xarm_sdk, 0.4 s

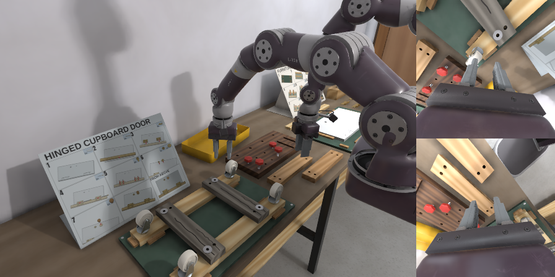R 370 -104 122, 0 0 -100, -82 57 0, 36. L 562 119 122, 0 0 -100, 82 58 0, 36. Base. Camera -20 729 636, 65 -60 -47, -69 -72 -3
right.set_servo_cartesian([369.9, -103.9, 122.1, -179.8, 0.1, -124.7])
right.set_gripper_position(327)
left.set_servo_cartesian([562.4, 118.8, 121.9, 179.9, -0.1, 125.3])
left.set_gripper_position(327)
base.move(0.0, 0.0, 0.0)

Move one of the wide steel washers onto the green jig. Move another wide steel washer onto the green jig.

right.set_servo_cartesian([369.9, -105.0, 122.0, -179.8, 0.1, -124.7])
left.set_servo_cartesian([562.5, 117.7, 122.0, 179.8, -0.2, 125.3])
base.move(-3.9, 45.7, 0.0)
